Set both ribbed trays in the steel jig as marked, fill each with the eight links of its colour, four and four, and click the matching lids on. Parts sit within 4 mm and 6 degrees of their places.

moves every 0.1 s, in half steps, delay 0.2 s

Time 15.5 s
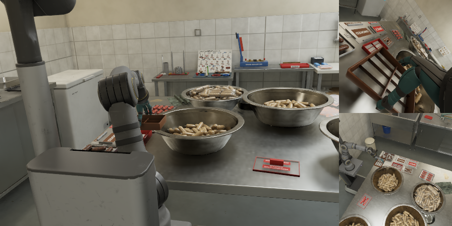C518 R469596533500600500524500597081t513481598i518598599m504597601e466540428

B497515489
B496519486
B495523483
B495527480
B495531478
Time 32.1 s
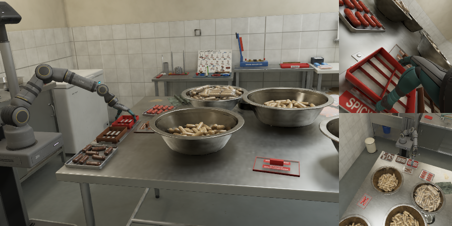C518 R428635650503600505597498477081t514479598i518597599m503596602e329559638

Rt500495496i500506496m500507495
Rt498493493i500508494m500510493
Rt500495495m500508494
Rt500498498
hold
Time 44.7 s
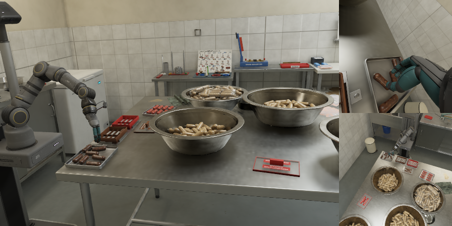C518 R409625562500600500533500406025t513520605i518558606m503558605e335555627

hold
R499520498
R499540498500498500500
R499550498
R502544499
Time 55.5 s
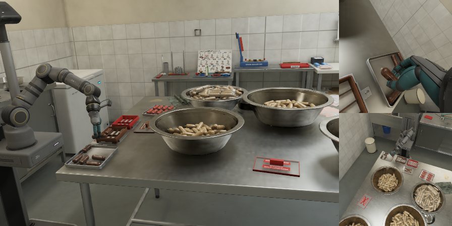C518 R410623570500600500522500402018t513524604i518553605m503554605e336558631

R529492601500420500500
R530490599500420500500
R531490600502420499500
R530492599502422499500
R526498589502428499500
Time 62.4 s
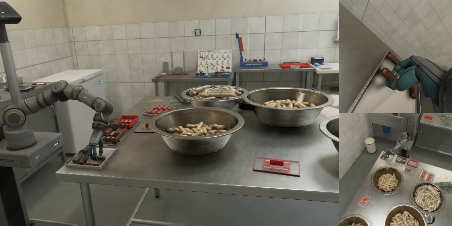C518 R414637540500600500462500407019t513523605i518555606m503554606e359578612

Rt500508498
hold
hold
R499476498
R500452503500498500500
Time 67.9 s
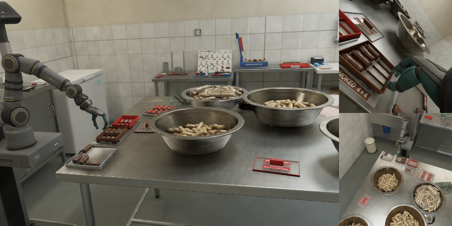C518 R406621587500600500598500479025t513521605i517558606m503559606e311538600

R471522423e512502511
R485528457e535504539
R496522481497500500500e535504544
hold
R500504497
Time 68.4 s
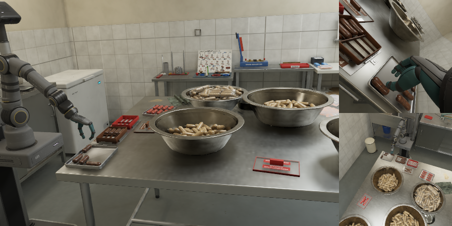C518 R397624565500600501598500479025t513521605i517558606m503559606e309538596

hold
hold
R497518502500504500500
R491534504500508500500
R490542502500508503500
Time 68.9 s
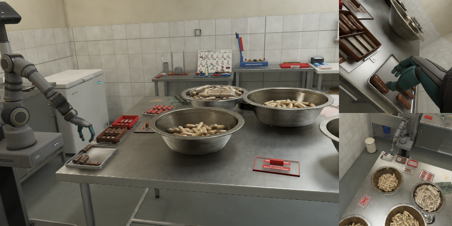C518 R396626564501600500598499479025t513521605i517558606m503559606e311538599

R493540500500506503500
R502530499
R508520497500502500500
R512512496
R512512496
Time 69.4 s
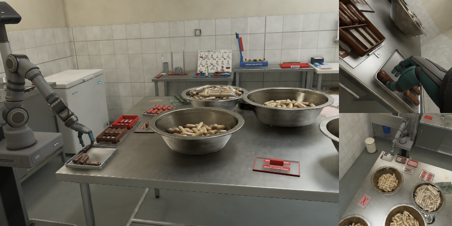C518 R395634565499600500597501474025t513521605i517558606m503559606e316539602

R506514498
R502514499
R499510498
R499504498
hold
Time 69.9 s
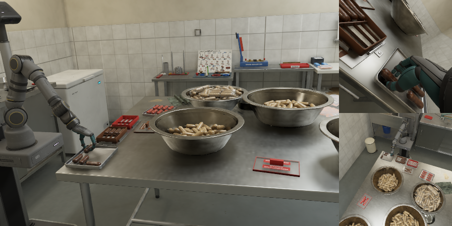C518 R397637565500600500596500474025t513521605i517558606m503559606e320540602

Rt499502500i500495500m500496500
Rt499504500i500493499m500494499
Rm500494499
Rt500499500i500498500
Rt501505498i500497499m500499499
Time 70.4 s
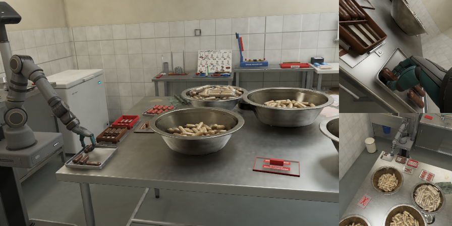C518 R396637565500600500597500474020t512523605i517554606m503555606e320541602

Rt501508498i500495499m500499499
hold
Rm501498500
hold
hold
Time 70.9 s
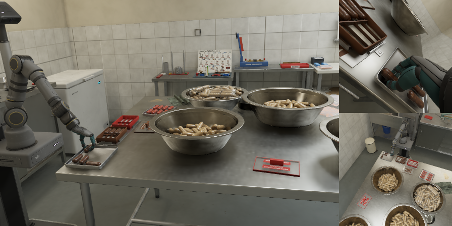C518 R396637565500600500597500474018t513524604i518554606m503555605e320541602

R502476499m500497499
R505450504
R526430526500498500500
R548430552e491500540
R575444579500496500500e521514566
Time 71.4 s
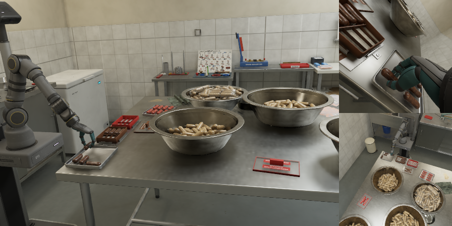C518 R397632565500600500597500474018t513524604i518554606m504554605e317540602

R593464598500496497500e543526580
R600482608499494491500e546532573
R595494605499494484500e540530557
R564504575497496478500e516514523
R533512540496498473500e499494484
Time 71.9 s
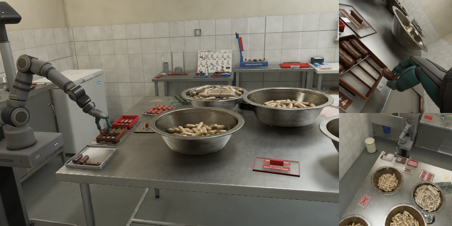C518 R415622584502600499597498477018t513524604i518554606m504554605e321543615

R510520515495500472500
R500524503494500475500
R496524498495502479500
R497506500495500479500
R501494504499498484500e491494448
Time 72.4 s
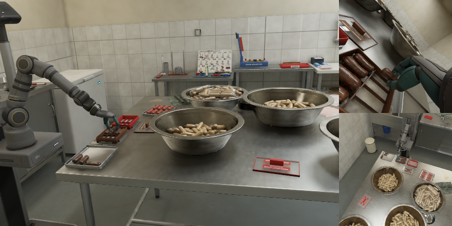C518 R422626592521598495595479479018t513524604i518554606m504554605e323543612

hold
R501496502
hold
hold
R504514499500498500500
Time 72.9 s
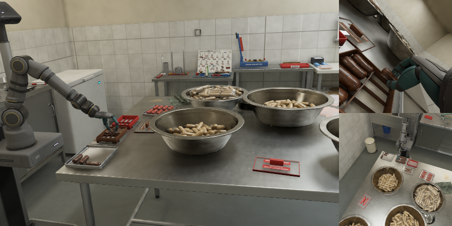C518 R422626592529595494593470479018t513524604i518554606m504554605e322541601

R509526499
R510532498
R509526499t500505499i500496499m500499500
R506516498t500502500i500499500
Rt500499500i500501500m500501500
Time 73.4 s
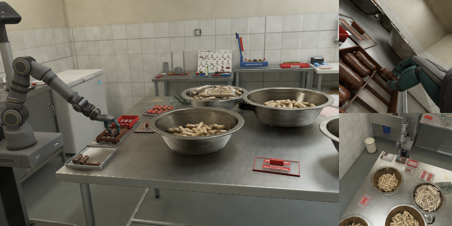C518 R423630592529596494593470480018t513524604i518554606m504554605e325542600

Rt500499500i500502500m500501500
Rt500498500i500502500m500503500
Rt500498500i500503500m500503500
Rm500503500
Rt500499500i500503500
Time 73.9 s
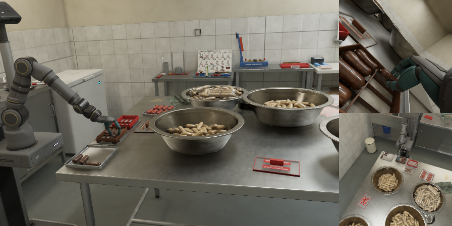C518 R424632592529596494593470480022t513521605i518556606m504556606e326543600

Ri500501500
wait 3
R499496496500502507500
R499488496501500512500
R498492497504500519500
R498494497504500519500
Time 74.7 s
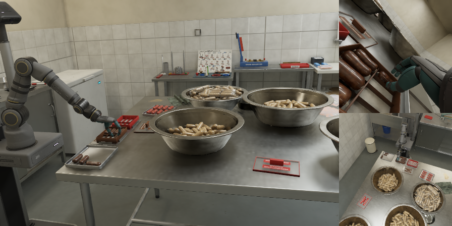C518 R424632592528596494594471480026t513520605i518558606m503558606e326543600

R503476498505498518500
R503452483506498523500
R495436465506498533500
R475448425505500531500e511512526
R454470386e503492473
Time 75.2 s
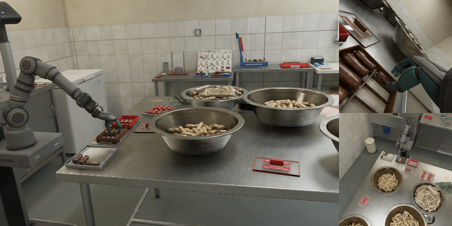C518 R424628591514599498597486480026t513520605i518558606m503558606e327545614

R440488359500500507500
R435494348
R436496349
R436496349
R440502361498498501500e519506450
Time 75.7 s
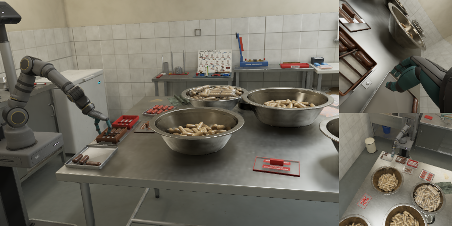C518 R414621568500600500598500481026t513520605i518558606m503558606e327544610

R447508376e529512458
R461520410e530516467
R477530443500500500500e526514474
R490528475
R496516491
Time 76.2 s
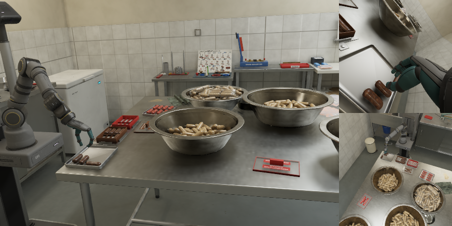C518 R401622539500600499598500482026t513520605i518558606m503558606e331545598

hold
hold
hold
R502520499500504500500
R502540499500508500500
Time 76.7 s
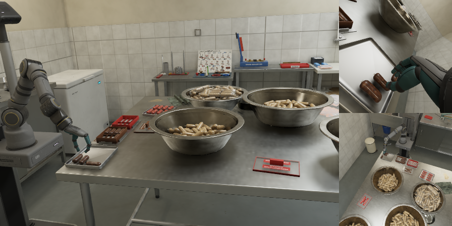C518 R400625535500600499598500482026t513520605i518558606m504558606e333546596

R502550499500508500500
R500546500500506500500
R499538498
R499532498
R500520500
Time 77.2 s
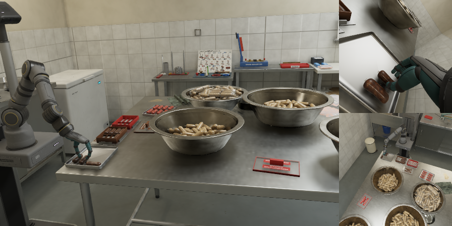C518 R400634535500600500597500477026t513520605i518558606m503558606e335548595

hold
hold
Rt500504500i500495500m500497500
Rt500506500i500493500m500494500
Rt500506500i500493500
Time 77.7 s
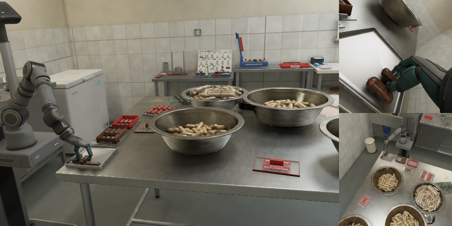C518 R400637535500600499597500477026t513520605i518558606m503558606e337549594

Rt500501500i500498500m500494500
Rt500504499i500496499m500499499
Rt501509498i500493498m500499499
hold
Rt501510497m500497499
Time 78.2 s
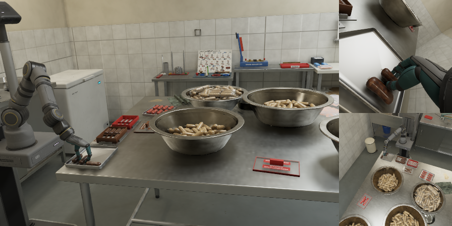C518 R400637535500600499597500477019t513522605i518553606m503554606e337549594

hold
Rt501509498i499493498
hold
hold
R502476499
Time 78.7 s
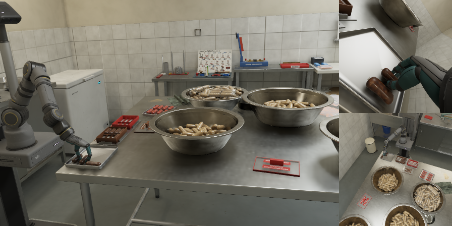C518 R400637535500600499597500477017t513524605i518553606m503554605e337549594

R503450505501500502500
R511432534503500505500
R521432568504500509500e468482549
R533448606504500517500e476488563
R538468632504498519500e486498571
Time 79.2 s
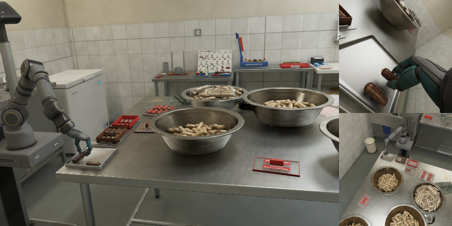C518 R401629539498600501597502477017t513523605i518553606m503554605e334547596

R536484643505498521500e489504571
R530490648505498521500e490508570
R518490648507500520500e486510568
R510490647507500520500e485510566
R503498634505500518500e487514558
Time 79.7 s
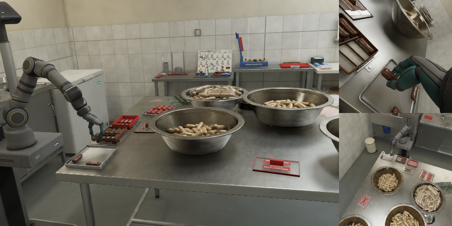C518 R408622568483599503596517478017t513523605i518553606m503554605e330546611

R503508613504498517500e493516546
R502520577e500514532
R501528540502500506500
R500522514502500503500
R500512503
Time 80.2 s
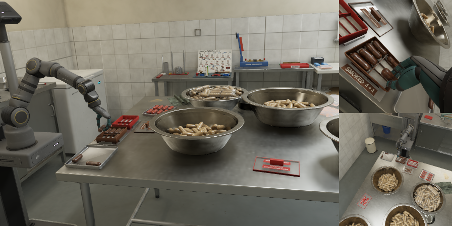C518 R408624594472596506594529480017t513523605i518553606m503554605e328549624

hold
hold
hold
R496512501
R491526501
R490530502499500498500
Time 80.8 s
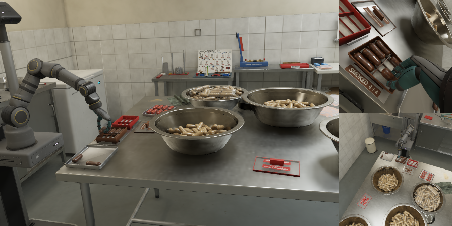C518 R408626595471595507593530480017t513523605i518553606m503554605e329550625

R491526501t500507498i500495498m500498499
R494516499t500502500i500498500m500499500
Rt500499500i500501500m500501500
Rt500499500i500502500m500502500
Rt500498500i500502500m500502500
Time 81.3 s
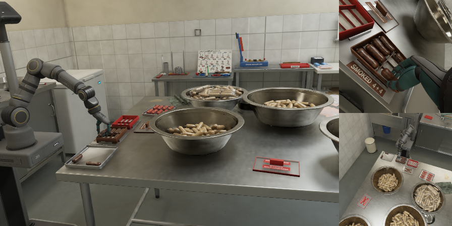C518 R406632596472596506593529480018t512523605i518553606m503554606e328550625

Rt500498500i500503500m500503500
Rt500496500i500504500m500504500
Rt500498500i500505500m500502500
Rt500500499i500503500
Ri500501499
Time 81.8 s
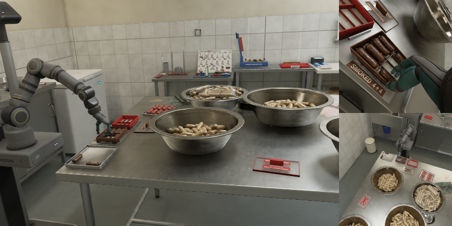C518 R406632596472596506593529480026t512519605i518557606m503558606e328550625

Ri500499499
Rt500501500
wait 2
R500476500
R498454494
R489442464499500496500
R480448426498502490500
R469464390497502485500e469468449
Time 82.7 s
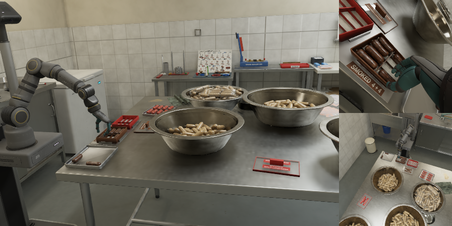C518 R406628596472596506594529480025t513521604i518558605m503558606e327549624

R464480371496502481500e471470437
R460492362496502481500e472472429
R459496358495502479500e475476425
R459496361493502480500
R461498364493502480500
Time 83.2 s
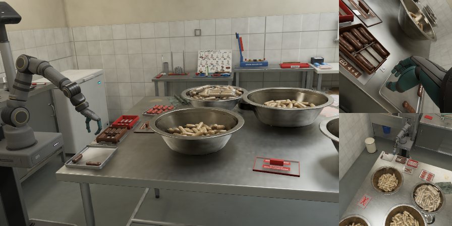C518 R400621573483598505596518478025t513521604i518558605m503558606e320542613

R464504379495502482500
R471512399497502485500
R480524433
R491530462498502497500
R497524485
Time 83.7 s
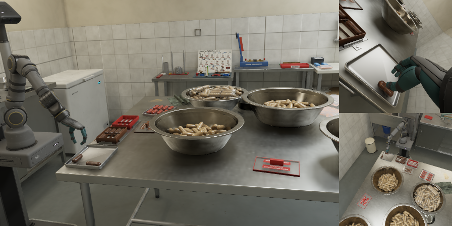C518 R392621545498600501597502476025t513521604i518558605m503558606e319540599

R499512496499500498500
hold
hold
hold
R502520499500502500500
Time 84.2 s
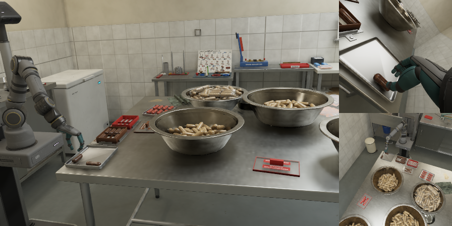C518 R391625540500600500597500476025t513521604i518558605m503558606e322541597

R500540497
R500550497
R499546498498502501500
R500538500
R500530500
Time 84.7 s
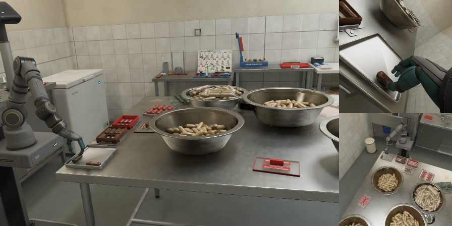C518 R391632540500600500597500475025t513521604i518558605m503558606e325542597

R499520498
hold
hold
R500500500t500502500i500498500m500496500
Rt500504500i500496500m500494500
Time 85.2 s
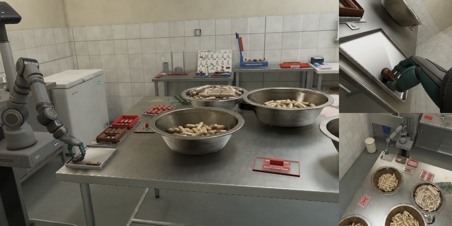C518 R391637540500600500597500474024t513522604i518558605m503558606e329544596

Ri500496500
Rt500499500i500495500m500499499
Rt500501500i500499500m500498499
Rt500506498i500498499m500497498
Rt501508498i500498499m500497499
